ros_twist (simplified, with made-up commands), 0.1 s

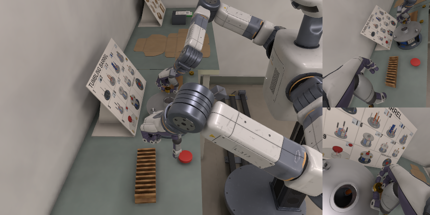R 547 -46 116, 0 -1 -100, 87 -49 0, 11, tips 13 28 107, 20 65 108, 6 43 67, -9 40 59, -21 40 54. L 511 419 284, -1 0 -100, -70 71 0, 63, tips 15 -8 124, 23 -86 126, 6 -85 126, -10 -41 66, -22 -39 59. Base. Camera 455 856 771, 11 -77 -63, -99 -10 -5

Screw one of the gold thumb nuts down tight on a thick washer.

right_twist: {linear: {x: 0.000, y: 0.000, z: 0.000}, angular: {x: 0.00, y: 0.00, z: 0.00}}
right_gripper: {position: 0.000}
right_thumb: {thumb_x: 0.004, thumb_y: 0.011, thumb_z: -0.009}
right_index: {index_x: -0.004, index_y: -0.012, index_z: 0.000}
right_middle: {middle_x: 0.000, middle_y: 0.001, middle_z: -0.018}
right_ring: {ring_x: -0.009, ring_y: 0.010, ring_z: -0.005}
right_little: {little_x: 0.000, little_y: 0.000, little_z: 0.000}
left_twist: {linear: {x: 0.000, y: 0.000, z: 0.000}, angular: {x: 0.00, y: 0.00, z: 0.00}}
left_gripper: {position: 0.063}
left_thumb: {thumb_x: 0.000, thumb_y: 0.000, thumb_z: 0.000}
left_index: {index_x: 0.000, index_y: 0.000, index_z: 0.000}
left_middle: {middle_x: 0.000, middle_y: 0.000, middle_z: 0.000}
left_ring: {ring_x: 0.000, ring_y: 0.000, ring_z: 0.000}
left_little: {little_x: 0.000, little_y: 0.000, little_z: 0.000}
cmd_vel: {linear: {x: 0.000, y: 0.000}, angular: {z: 0.00}}
